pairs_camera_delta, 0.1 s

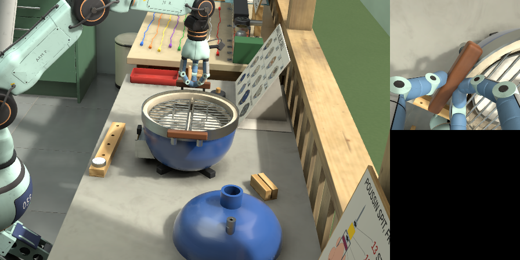R -5 -150 1817, -7 88 47, -6 47 -88, 10, tips 0 -18 145, 6 9 141, -5 9 142. Base. Camera 901, 6 -89 -46

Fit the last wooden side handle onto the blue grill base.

position x=+0 y=+7 z=+3 rotation rx=+0.0 ry=-0.1 rz=+0.1 grip=+13 thumb thumb_x=+0 thumb_y=+31 thumb_z=-20 index index_x=-25 index_y=-20 index_z=-25 middle middle_x=+25 middle_y=-21 middle_z=-25 | base forward=+0 left=+0 turn_left=+0.0
